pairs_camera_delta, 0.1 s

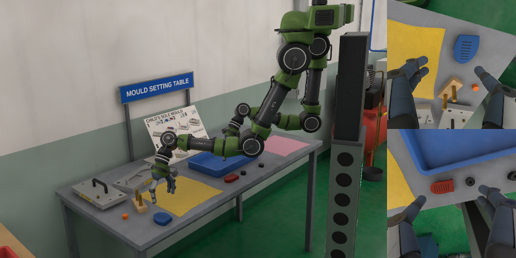R 204 136 1904, 5 95 30, 80 -22 56, 100, tips 0 -59 146, 12 58 147, -12 58 147. L -132 283 1575, 5 95 30, -60 27 -76, 89, tips 0 54 145, 12 -52 147, -12 -52 147. Base. Camera 833, -5 -95 -30

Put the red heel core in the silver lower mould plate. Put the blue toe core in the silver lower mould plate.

R: position x=+0 y=+0 z=+0 rotation rx=-0.1 ry=+0.0 rz=+0.1 grip=+1 thumb thumb_x=+0 thumb_y=+0 thumb_z=+0 index index_x=+0 index_y=+0 index_z=+0 middle middle_x=+0 middle_y=+0 middle_z=+0 | L: position x=+0 y=-1 z=+0 rotation rx=-0.1 ry=+0.0 rz=+0.0 grip=+1 thumb thumb_x=+0 thumb_y=+0 thumb_z=+0 index index_x=+0 index_y=+0 index_z=+0 middle middle_x=+0 middle_y=+0 middle_z=+0 | base forward=+6 left=+14 turn_left=+0.7
